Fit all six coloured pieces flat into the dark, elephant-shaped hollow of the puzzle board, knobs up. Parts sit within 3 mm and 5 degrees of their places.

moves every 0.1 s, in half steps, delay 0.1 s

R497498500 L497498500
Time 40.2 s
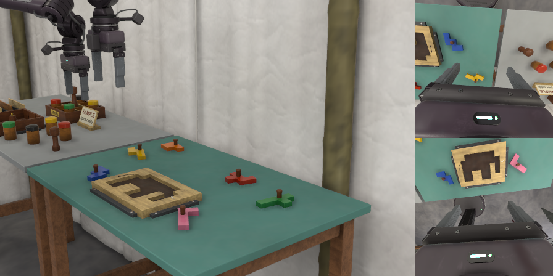C516 R442564599500600500558500419110e399495535 L400590687500600500442500581110e326509698

R497496500 L497500500
R497492500e503492506 Le506498503
R497484500e504484504 Le507494505
R497478500e504478504 L497500500e508490506
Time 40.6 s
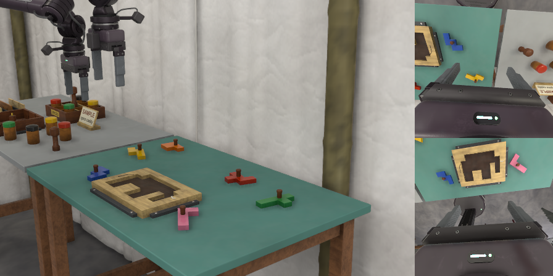C516 R442562599500600500558500419110e399494535 L400590687500600500442500581110e326508698

R497472500e503474506 Le508486506
R497468500e503468506 Le510484507
R497464500e504464504 Le511482509
R496460498e504462504 Le511480509
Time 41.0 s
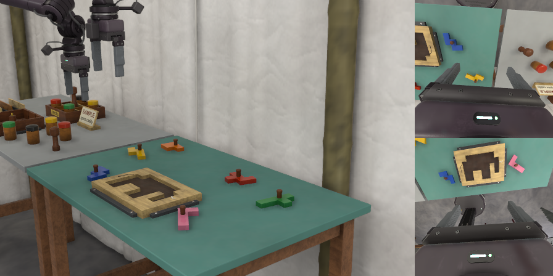C516 R442555599500600500558500419110e399486535 L400590687500600500442500581110e327504700

R496458498e503460506 Le511480509
R497458500e503460506 Le512480508
R497460500e504460507 Le512480508
R497464500e505462506 Le511482506
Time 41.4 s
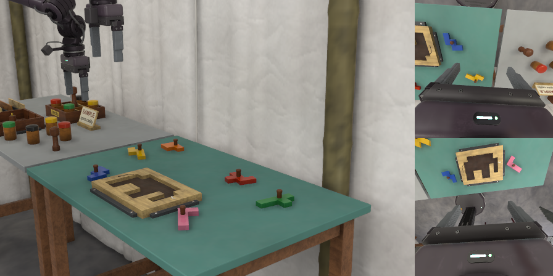C516 R442546599500600500558500419110e399477535 L400590687500600500442500581110e329499702

R497468500e504466507 Le511484506
R497472500e503472506 L497498500e510486505
R497476500e503478506 Le508490503
R497482500e503486506 L497496500
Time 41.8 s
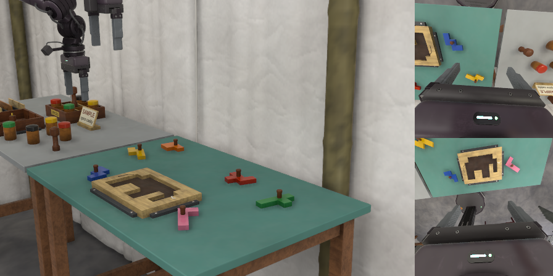C516 R442540599500600500558500419110e399471535 L400590687500600500442500581110e331495703

R497490500e503492506
hold
hold
hold
B502498497
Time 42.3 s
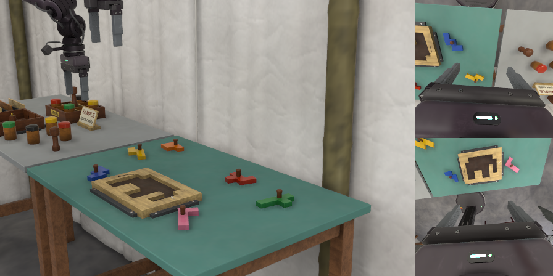C516 R442539599500600500558500419110e399470535 L400590687500600500442500581110e331495703

B506491488
R499498499 B513481475
B520470462
B525461452
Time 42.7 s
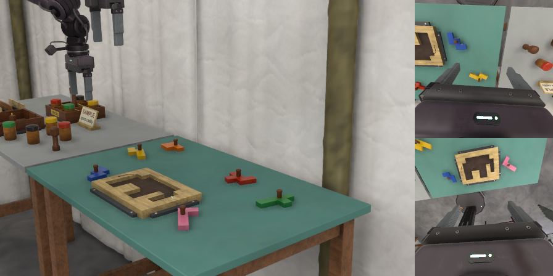C516 R445538594501600500555499417110e401470531 L406589683500600499445501583110e339495701

B529454443
B531449437
B533447433
B533446432
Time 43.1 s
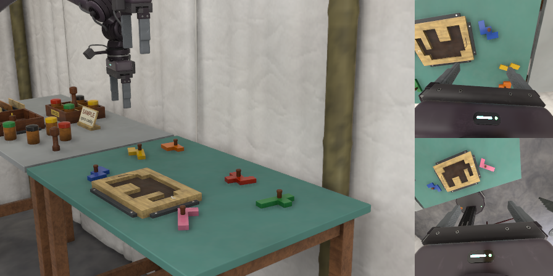C516 R469539556499600500538500408110e413470500 L448590651499600500462500592110e390495680

B532447433
B530450438
B527456444
B523464453
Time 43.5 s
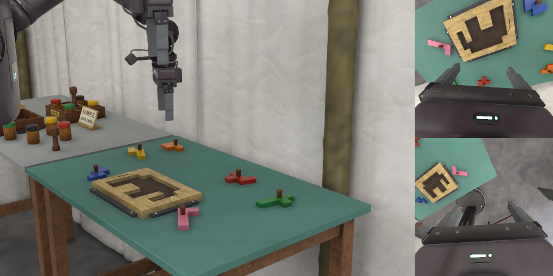C516 R483539514500600500519500402110e416470472 L481590611499600500481500598110e429495653

B518473464
B512482477
B506492489
hold
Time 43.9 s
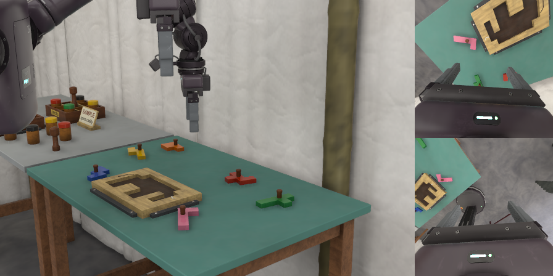C516 R486539493500600500509501400110e416470460 L494590590500600501491499600110e443495641

hold
L499500501
hold
hold
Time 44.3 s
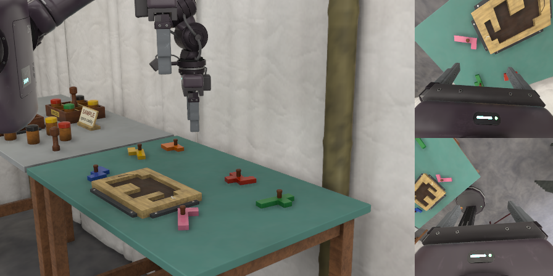C516 R485539495500600500509500400110e416470461 L494590592500600500491500600110e443495640

hold
hold
hold
hold
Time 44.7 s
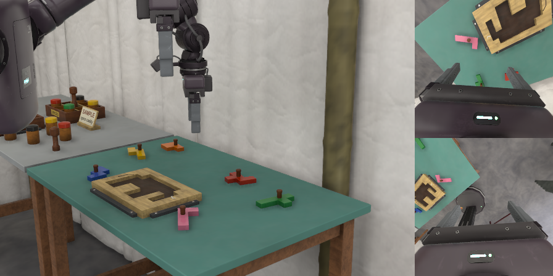C516 R486539494500600500509500400110e416470461 L494590590500600500491500600110e443495640

L495502507500502500460
L495504515500506500460
L493512536500514500460e494518529
L489520562500524500500e488524546
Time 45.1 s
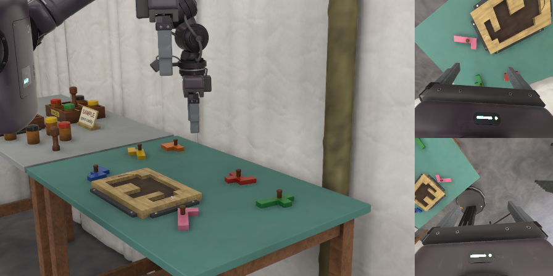C516 R486539494500600500509500400110e416470461 L494590593500600500494500600110e442496643

L483526588500534500500e475518556
L483528605500542500460
L480528614500544500460e459526568
L480528614500544500464e456532567
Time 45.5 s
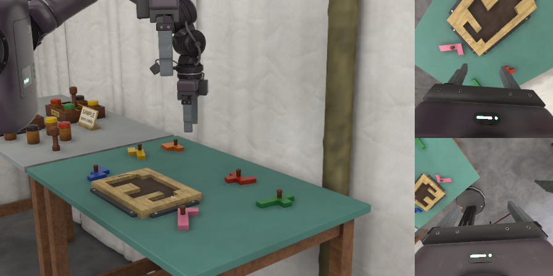C516 R486539494500600500509500400110e416470461 L491596613500600500522500598070e434501658

L480530614500546500500e456538562
L482530614500546500500e454532553
L481530615500546500500e453536549
L481528612501546499500e459538541
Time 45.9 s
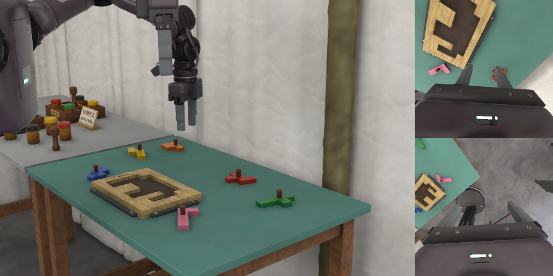C516 R486539494500600500509500400110e417470461 L487603635500600499549501587045e426506668

L480528611501546499500e462540535
L481528612501548499500e465540530
L480530614501548499500e469534523
L481528612501546499500e475532517
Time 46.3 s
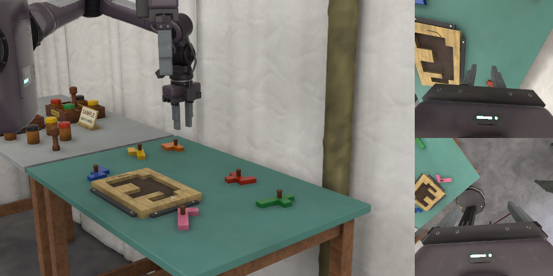C516 R486539494500600500509500400110e417470461 L483609660500600499576500564034e415515677

L481528612501546499500e480528513
L481528612500546500500e493526507
L481528610500546500500e498526504
L481528610501546499500e510524499
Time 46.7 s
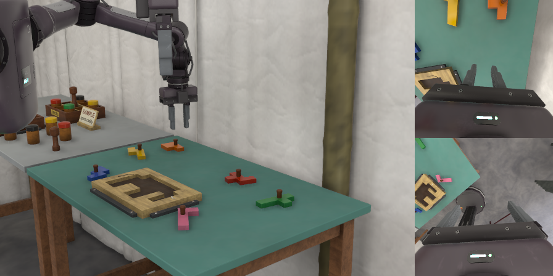C516 R486539494500600500509500400110e417470461 L479616686500600499594501535034e410522680

L481528610501546499500e521524494
L483526605503546500500e533528489
L486526589501540499500e539530486
L487526569501530499500e539530486
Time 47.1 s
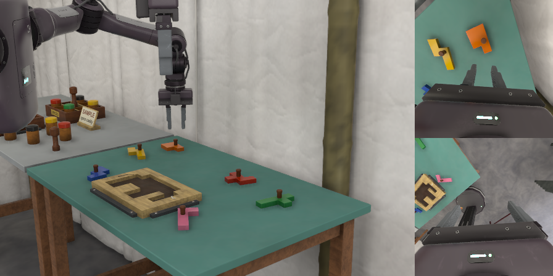C516 R486539494500600500509500400110e417470461 L475624713499600499600501497034e415529679

L491524543501518499500e533528486
L496520520501510499500e523522487
L497512506e513518491
L499506499
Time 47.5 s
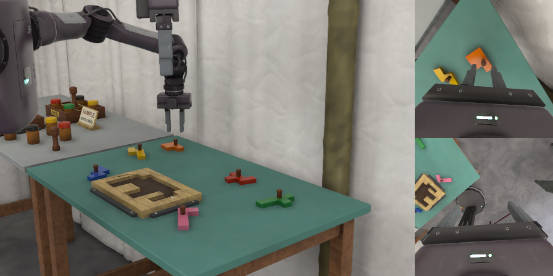C516 R486539494500600500509500400110e416470461 L474629721500600499599500484034e419533677

L497502497
hold
hold
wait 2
L495494494
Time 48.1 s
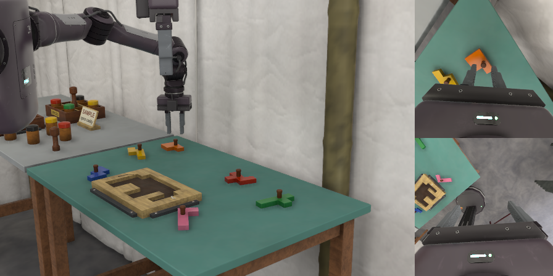C516 R486539494500600500509500400110e416470461 L474630721500600500599500485034e419534677

hold
hold
hold
L497510494
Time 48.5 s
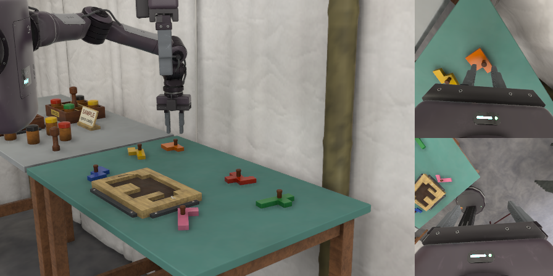C516 R486539494500600500509500400110e416470461 L474630721500600500599500485034e418533677

L496522493
L496528496
L497530497500500500490
L497524497
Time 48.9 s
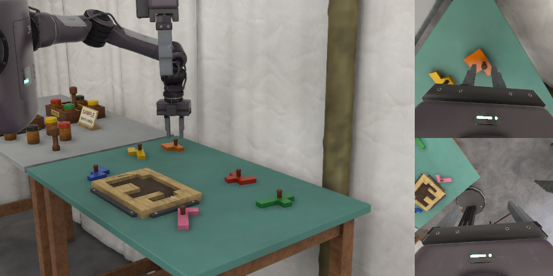C516 R486539494500600500509500400110e416470461 L473636720500600500599500485034e419537676

L496516496
hold
L497500497
hold
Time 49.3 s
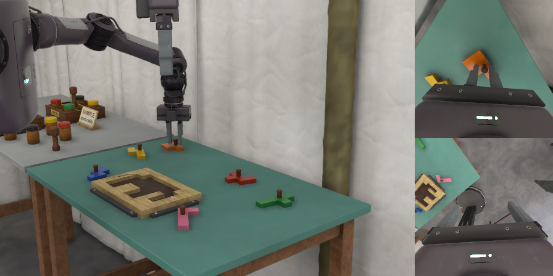C516 R486539494500600500509500400110e416470461 L473639720500600500599500485024e420538676

L497496497500500500476
L497496497
hold
hold
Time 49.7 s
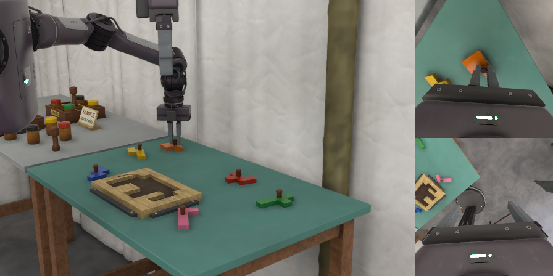C516 R486539494500600500509500400110e416470461 L473639720500600499599500485014e420538676

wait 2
L497490497
L497480497
L499458496
L497438494500498500500
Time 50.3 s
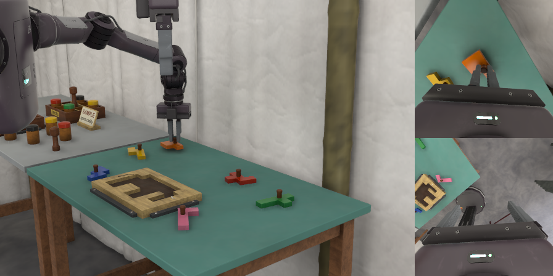C516 R486539494500600500509500400110e416470461 L473636720500600499599500485014e419537676

L491436484500492500500
L485446465500484500500
L473466438500470500500
L466484412500454500500
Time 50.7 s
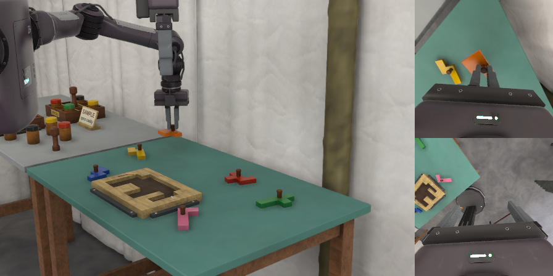C516 R486539494500600500509500400110e416470461 L470623713500600500600500498014e407530682

L458494395499444501500
L455496383499440501500
L454498379499438501500
L456498378499438499500
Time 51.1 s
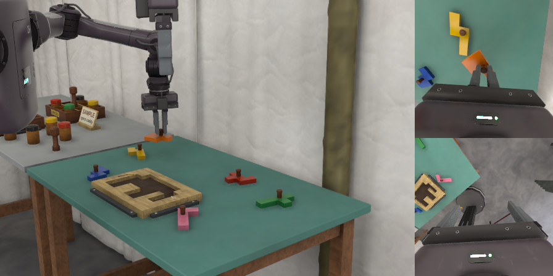C516 R486539494500600500509500400110e417470461 L461623689500600500591500541014e391531685

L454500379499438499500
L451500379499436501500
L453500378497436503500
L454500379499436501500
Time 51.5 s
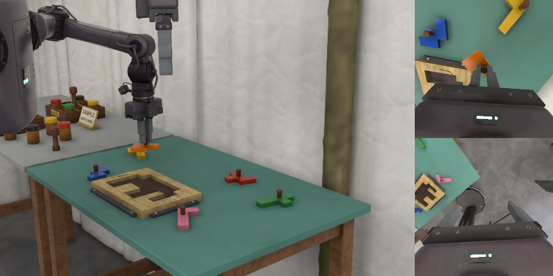C516 R486539494500600500509500400110e417470461 L453623666501600500566499575014e385532685

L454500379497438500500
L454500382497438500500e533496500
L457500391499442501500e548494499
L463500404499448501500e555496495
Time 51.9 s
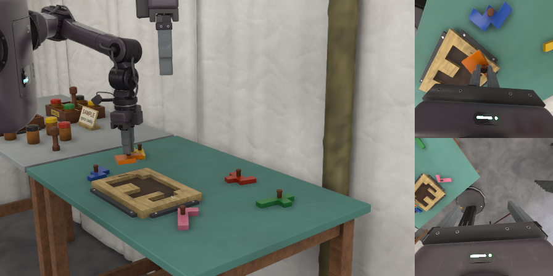C516 R486539494500600500509500400110e417469461 L442623638501600500521500598002e391532685

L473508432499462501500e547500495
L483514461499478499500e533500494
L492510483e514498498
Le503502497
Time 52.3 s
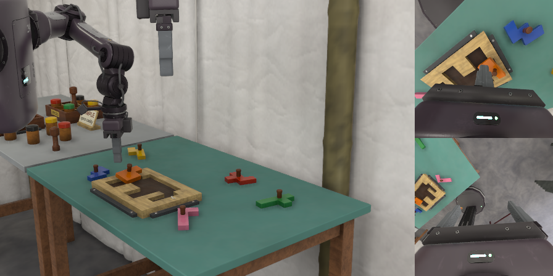C516 R486539494500600500509500400110e417470461 L439625628501600500502500600000e397532684

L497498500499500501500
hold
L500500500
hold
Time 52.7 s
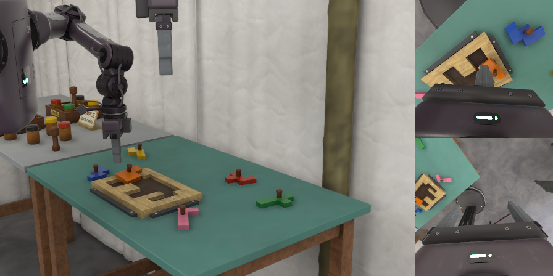C516 R486539494500600500509500400110e417470461 L439625628501600499502501600000e397532684

hold
L500498503501502501534
L504498507506508503500
L512498513512518510500
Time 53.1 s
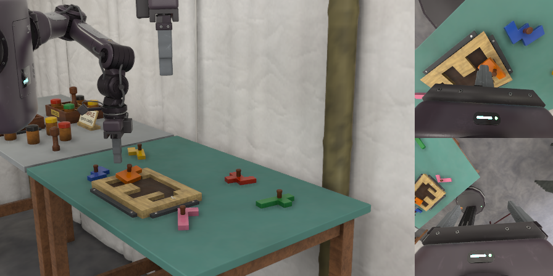C516 R486539494500600500509500400110e417470461 L439625629500600500503500600000e398532684

L522498521518526516500
Re506500503 L526498525519528518500e585480471
L523496525519528518500e581466467
L513496518515520513500e561472471
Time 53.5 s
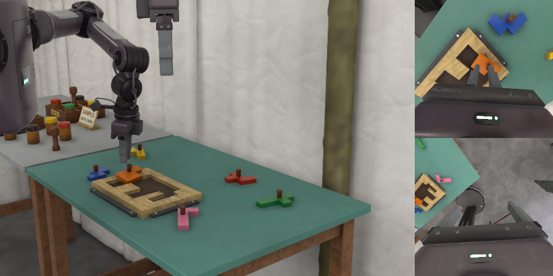C516 R486539494500600500509500400110e417469461 L445625634488598516525488596034e416527678

L505498509507510507500e535484479
L500498506503504503500
hold
hold
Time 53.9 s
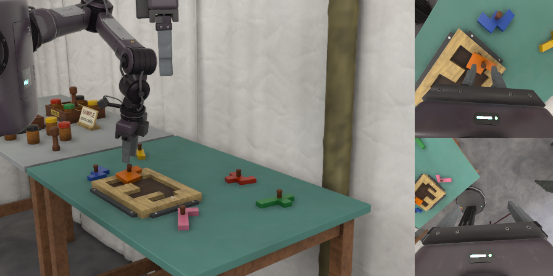C516 R485539494500600500509500400110e416470461 L446624636485597520530485594034e420525676

L499500499
hold
hold
L497500500
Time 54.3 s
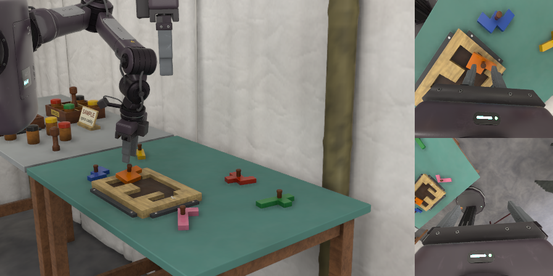C516 R486539494500600500509500400110e417470461 L446625636485597520530485594034e420525676

hold
L499500501
hold
hold
hold
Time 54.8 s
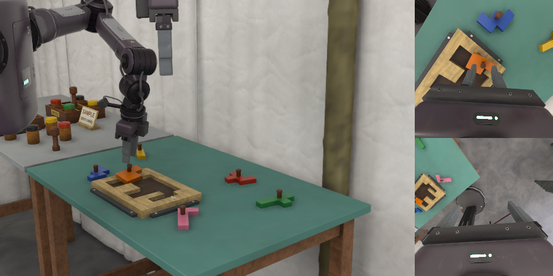C516 R486539494500600500509500400110e417470461 L446625636485597520530486594034e420525676

L494510503
L493520507503500500500
L494526505
L497528503500500500490
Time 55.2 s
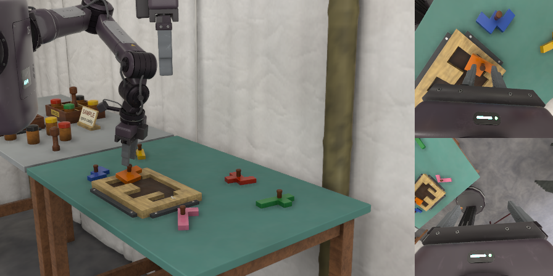C516 R486539494500600500509500400110e417470461 L445628637485597521530484594034e420526676

L496524501
L497516500
hold
hold
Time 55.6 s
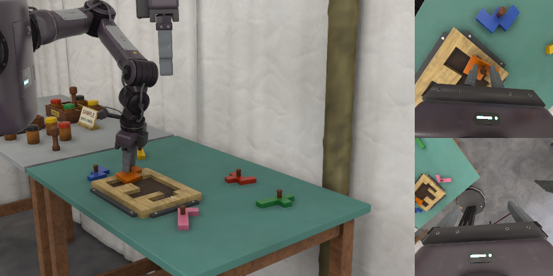C516 R486539494500600500509500400110e417470461 L445633637485597521530485594024e421528676

L499498499501500499476
hold
L497500500500500500500
hold
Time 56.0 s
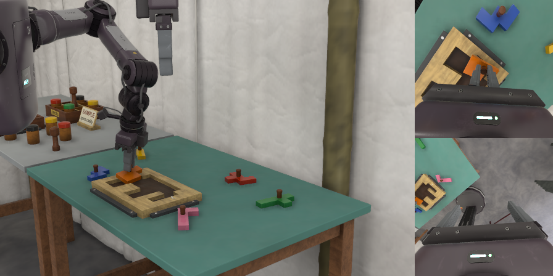C516 R486539494500600500509500400110e417470461 L445633637485597521530484594014e422529675

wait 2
L497492500
L497484500
L499466499
L499454499e491472505
